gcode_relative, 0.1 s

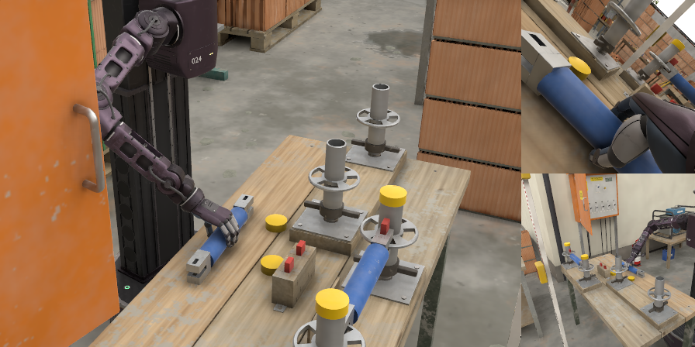R 463 -331 738, 15 8 -98, 91 38 17, 38, tips 13 12 105, 17 64 106, 3 61 107, -11 61 103, -23 61 92. Base. Camera 1423 -1482 1744, -52 70 -48, 80 60 1

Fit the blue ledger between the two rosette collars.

G91 G1 X0.0 Y0.0 Z0.0 A0.0 B0.0 C0.0 S21.4
M100 (thumb) 0.9 12.7 -3.4
M100 (index) 0.0 -6.7 -1.4
M100 (middle) 0.4 -3.1 -0.5
M100 (ring) -0.2 -0.9 -0.1
